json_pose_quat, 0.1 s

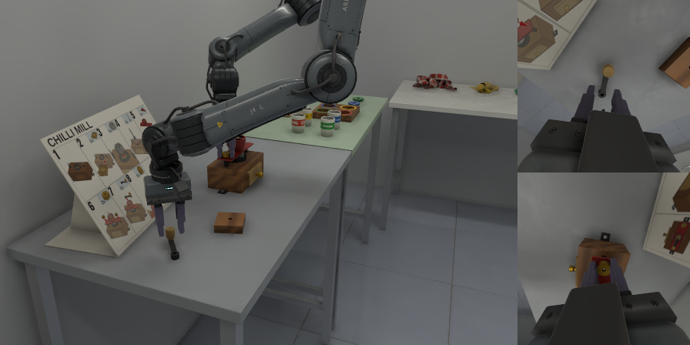R 414 80 113, 0 0 -100, 93 38 0, 24. L 363 437 62, 0 0 -100, -74 -68 0, 34. Base. Camera -202 1199 581, 38 -84 -38, -91 -42 0
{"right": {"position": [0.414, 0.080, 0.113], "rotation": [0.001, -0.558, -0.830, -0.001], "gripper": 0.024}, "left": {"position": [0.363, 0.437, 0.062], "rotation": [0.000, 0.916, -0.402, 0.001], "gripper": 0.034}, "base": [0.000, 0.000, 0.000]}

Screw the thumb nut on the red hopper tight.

{"right": {"position": [0.415, 0.079, 0.113], "rotation": [0.001, -0.745, -0.667, -0.001], "gripper": 0.000}, "left": {"position": [0.364, 0.436, 0.062]}}
